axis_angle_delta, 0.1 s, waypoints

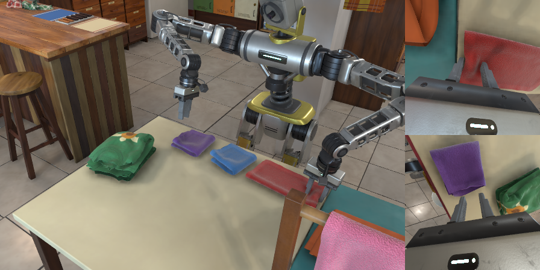R 376 -224 961, 26 1 -97, 96 6 26, 30. L 384 329 855, 0 -11 -99, -6 -99 11, 39. Base. Camera 1286 509 1659, -68 -48 -56, -58 81 1

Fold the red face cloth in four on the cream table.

right position: 0.0 0.0 0.0; rotation: 0.64 -0.35 -0.68 0.3
left position: -0.1 -0.5 -0.2; rotation: 0.66 0.68 0.32 0.3; gripper: 3.3
base: -0.1 0.0 0.0
